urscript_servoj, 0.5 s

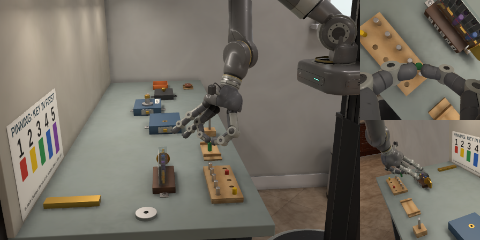R joints 23 47 52 125 74 -28 -8, 566 245 109, 41 30 -86, 67 -74 6, 4, tips 0 -17 158, 30 113 166, 0 11 160, -30 112 167. Torso joints 865. Base. Camera 791 1256 504, -13 -95 -30, -99 14 -3
servoj([0.3980, 0.8283, 0.9100, 2.1861, 1.2888, -0.4896, -0.1328])
rq_move(248)
set_thumb([0.000, -0.017, 0.158])
set_index([0.030, 0.113, 0.166])
set_middle([0.000, 0.011, 0.160])
set_ring([-0.030, 0.112, 0.167])
set_torso([0.865])
set_base([0.000, 0.000, 0.0000])

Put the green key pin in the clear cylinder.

servoj([0.2500, 0.9277, 0.8476, 1.8044, 1.8116, -0.4866, -0.6988])
rq_move(255)
set_thumb([0.000, -0.015, 0.157])
set_index([0.030, 0.111, 0.168])
set_middle([0.000, 0.008, 0.159])
set_ring([-0.030, 0.111, 0.167])
